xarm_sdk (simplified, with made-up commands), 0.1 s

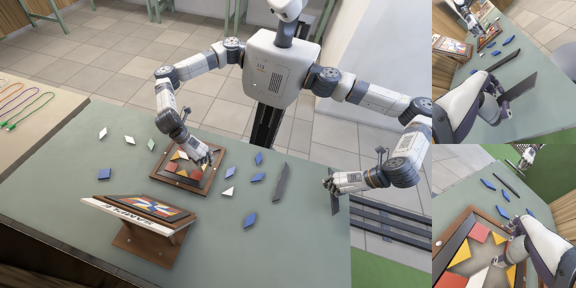R 569 -74 48, 0 0 -100, -15 99 0, 51, tips 15 3 126, 15 93 125, 6 44 74, -10 40 66, -22 40 59. L 412 422 53, 1 0 -100, -30 95 0, 10, tips 17 -29 107, 18 -63 109, 6 -44 63, -10 -42 56, -22 -41 51. Base. Camera 972 234 786, -54 -31 -78, -53 85 3
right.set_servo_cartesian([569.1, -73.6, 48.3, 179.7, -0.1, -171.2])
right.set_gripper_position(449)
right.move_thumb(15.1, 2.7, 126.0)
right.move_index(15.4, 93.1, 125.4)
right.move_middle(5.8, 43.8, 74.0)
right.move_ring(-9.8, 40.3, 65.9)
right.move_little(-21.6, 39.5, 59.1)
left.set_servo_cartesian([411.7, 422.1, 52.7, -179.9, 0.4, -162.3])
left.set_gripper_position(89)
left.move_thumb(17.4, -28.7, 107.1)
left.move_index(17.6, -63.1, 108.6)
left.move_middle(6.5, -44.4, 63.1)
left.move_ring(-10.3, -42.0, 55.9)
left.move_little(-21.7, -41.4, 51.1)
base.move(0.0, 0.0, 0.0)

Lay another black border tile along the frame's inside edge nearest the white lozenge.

right.set_servo_cartesian([577.0, -110.8, 48.3, 179.7, -0.1, -181.7])
right.set_gripper_position(389)
right.move_thumb(15.1, 4.7, 123.0)
right.move_index(15.4, 81.2, 111.4)
right.move_middle(5.8, 43.8, 73.8)
right.move_ring(-9.9, 40.4, 66.0)
right.move_little(-21.4, 39.5, 59.1)
left.set_servo_cartesian([425.3, 373.5, 55.7, -179.9, 0.4, -162.8])
left.set_gripper_position(0)
left.move_thumb(17.3, -34.6, 103.9)
left.move_index(18.7, -55.4, 105.0)
left.move_middle(6.5, -44.4, 63.0)
left.move_ring(-10.5, -42.2, 55.8)
left.move_little(-21.2, -41.4, 50.9)
